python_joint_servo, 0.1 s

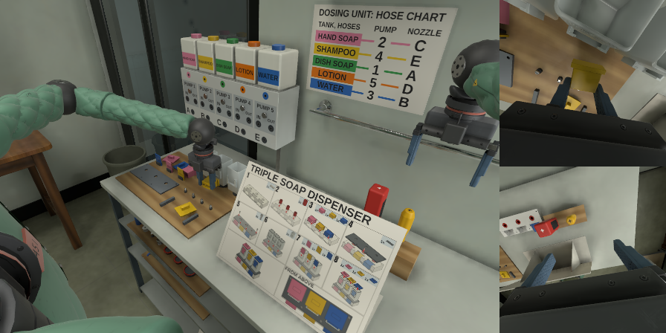R joints 99 57 -87 94 -85 100 -142, 813 -403 351, 0 0 -100, 0 -100 0, 110. L joints 81 55 -95 116 80 -81 74, 678 241 76, 0 0 -100, 20 -98 0, 43. Torso joints 615. Base. Camera 163 -458 669, 62 59 -52, 68 -73 0
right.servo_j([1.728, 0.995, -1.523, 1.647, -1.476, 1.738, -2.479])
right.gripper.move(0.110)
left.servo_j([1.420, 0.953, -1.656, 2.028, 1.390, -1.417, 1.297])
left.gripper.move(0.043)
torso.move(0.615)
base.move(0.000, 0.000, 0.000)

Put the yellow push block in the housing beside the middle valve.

right.servo_j([1.727, 0.995, -1.524, 1.647, -1.477, 1.737, -2.480])
left.servo_j([1.473, 0.900, -1.633, 2.048, 1.445, -1.469, 1.338])
left.gripper.move(0.033)
torso.move(0.616)
